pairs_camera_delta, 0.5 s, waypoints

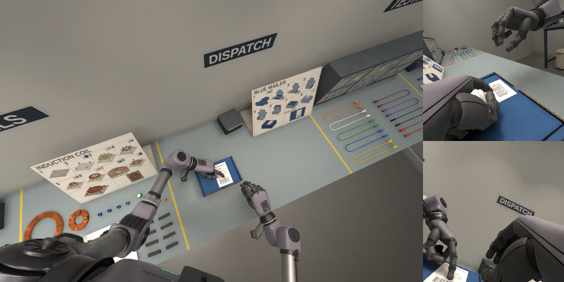R 146 216 744, -46 -38 80, -12 -87 -48, 15, tips 16 32 125, 22 62 125, 5 61 125, -11 40 66, -27 38 59. L -5 192 850, 22 65 73, -97 25 7, 0, tips 32 -78 95, 27 -114 119, 5 -40 64, -11 -37 58, -27 -36 55. Base. Camera 1786, 0 -36 -93

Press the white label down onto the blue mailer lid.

R: position x=+1 y=+1 z=+0 rotation rx=+0.3 ry=-0.3 rz=+0.1 grip=+1 thumb thumb_x=+0 thumb_y=-1 thumb_z=-1 index index_x=+0 index_y=-1 index_z=+0 middle middle_x=+0 middle_y=+0 middle_z=+0 ring ring_x=+0 ring_y=+0 ring_z=+0 little little_x=+0 little_y=+0 little_z=+0 | L: position x=+8 y=+15 z=-19 rotation rx=+0.1 ry=-1.1 rz=+0.5 thumb thumb_x=+0 thumb_y=+0 thumb_z=+0 index index_x=+0 index_y=+4 index_z=+2 middle middle_x=+0 middle_y=+0 middle_z=+0 ring ring_x=+0 ring_y=+0 ring_z=+0 little little_x=+0 little_y=+1 little_z=+0 | base forward=+0 left=+0 turn_left=+0.0
